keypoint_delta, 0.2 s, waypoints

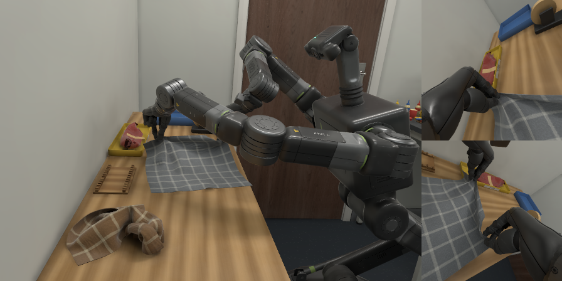R 59 347 1078, -9 99 6, -81 -11 58, 0, tips 16 39 125, 27 52 126, 6 50 126, -10 43 56, -22 42 51. L -152 349 1075, -10 98 18, 47 21 -86, 0, tips 13 -38 125, 24 -46 124, 5 -50 126, -10 -42 56, -22 -42 51. Base. Camera 1231, 2 32 95, 100 -6 0

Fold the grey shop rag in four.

R501501501500499500500500499t501519493i494487495m499490494r500500500l500500500 L499500501499500499499500499t504478492i498507497m500510494r500500500l501500500 B500451500
